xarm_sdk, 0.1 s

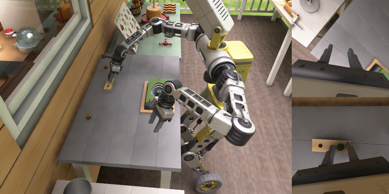R 617 -211 37, 41 3 -91, 8 -100 0, 35. L 397 332 170, 36 11 -93, 30 -95 0, 45. Base. Camera 480 1007 956, -5 -74 -67, -100 9 -2
right.set_servo_cartesian([617.4, -211.1, 37.1, 179.9, -24.3, 4.6])
right.set_gripper_position(267)
left.set_servo_cartesian([396.5, 331.7, 169.5, 179.9, -22.2, 17.5])
left.set_gripper_position(347)
base.move(0.0, 0.0, 0.0)

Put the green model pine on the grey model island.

right.set_servo_cartesian([617.3, -211.0, 37.3, 179.9, -24.3, 4.6])
right.set_gripper_position(90)
left.set_servo_cartesian([396.3, 331.7, 169.7, 179.9, -22.2, 17.5])
